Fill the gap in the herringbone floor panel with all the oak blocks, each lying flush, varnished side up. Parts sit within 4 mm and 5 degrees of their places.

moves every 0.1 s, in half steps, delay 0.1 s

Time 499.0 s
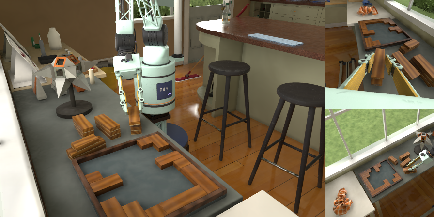C526 R467620500515565425401510489043e463453596

R491484441525522488500
R492490442524526492500
R495490446521526497500
R494492451516526501500
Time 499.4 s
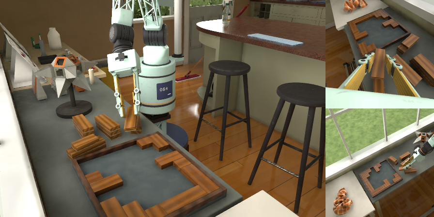C526 R465617487510577437402520508043e467450599

R499496458514524504500
R500496464511524505500
R497494465508522505500
R498494467507520507500
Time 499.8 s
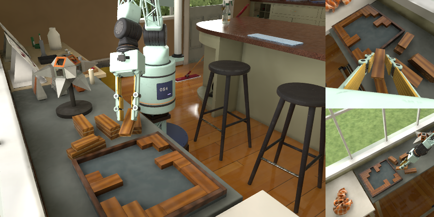C526 R464617479498583445405516527043e474451596

R498492467506520509500
R498490463503522509500
R499500466502528511500
R497494453499532516500
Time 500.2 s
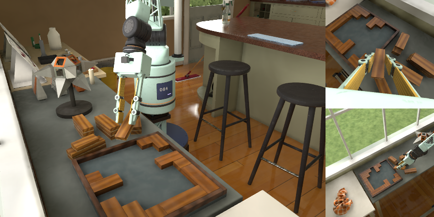C526 R463616471485585450410509543043e480454592

R500498457498534518500
R500502460494534520500
R502502461490532522500
R504506462487530523500
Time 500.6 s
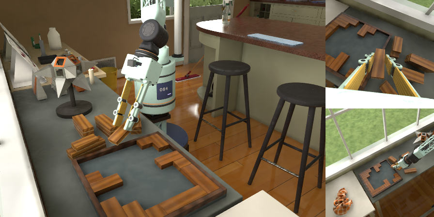C526 R463616463463582456423500564043e490461583

R504510464486530525500
R503514466482528524500
R504518469480524523500
R503524473480520520500
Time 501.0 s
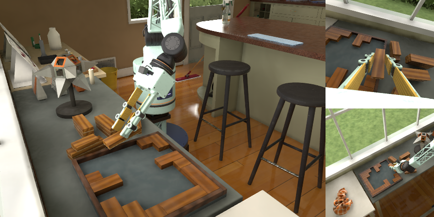C526 R463618455442570459440497580043e501472573

R504530483485514516500
R504532493491506511500
R504524498
R500516500
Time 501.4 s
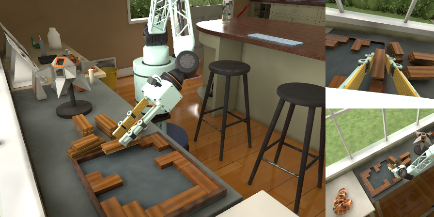C526 R463623451432560458448500585043e508483564

R499510502
hold
hold
R502500501
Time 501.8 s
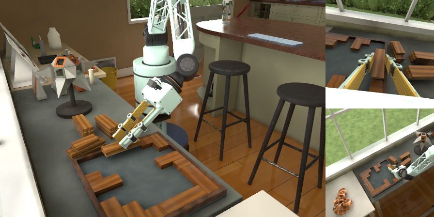C526 R463625451432560458447500585043e508484563

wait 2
R500502500
R500506500
R500508500500502500500
R500508500
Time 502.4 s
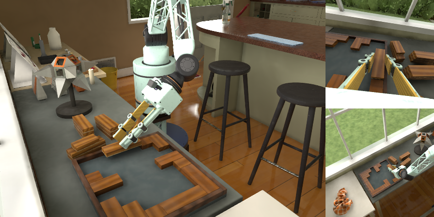C526 R463625451432560458447500585043e508485563

R500508500
R501508503
R501510503
R501510503
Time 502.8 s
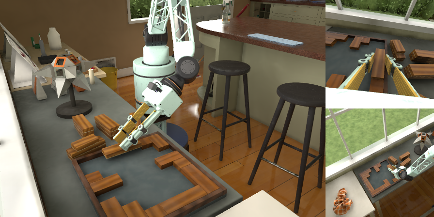C526 R463627451432560458448500585043e509486562

R501510503
R502506501
R500504500500500500510
R500502500500500500505
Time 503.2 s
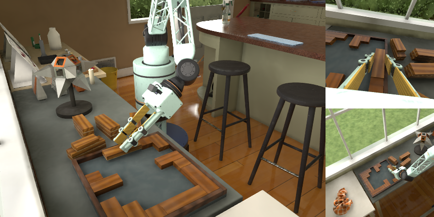C526 R463629452432560458447500585043e509487561

hold
hold
hold
hold
R497484501
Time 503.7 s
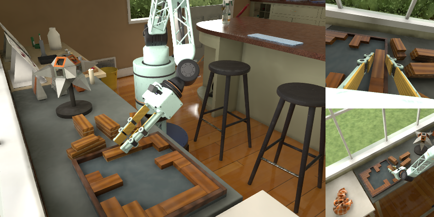C526 R463629452432560458447500585049e509487561

R492468502500500500516
R475460505501496498500
R456462509501492498500
R432464513500488500500
